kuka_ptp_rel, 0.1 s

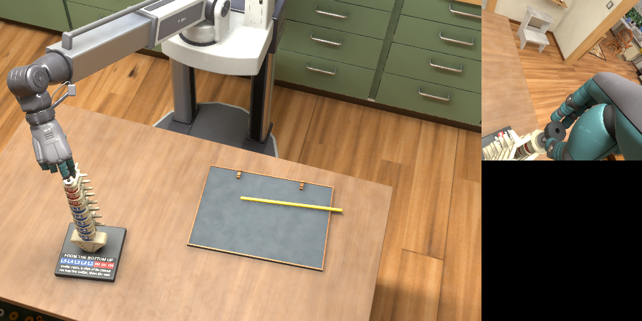R joints 11 112 321 29 -88 -49, 851 -57 404, 0 0 -100, 73 68 -1, 20, tips 15 29 122, 24 63 123, 6 64 123, -8 28 64, -17 31 57. Torso joints 629. Base. Camera 1570 564 1615, -58 -15 -80, -29 96 3

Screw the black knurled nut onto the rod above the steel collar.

GRIP(5.7)
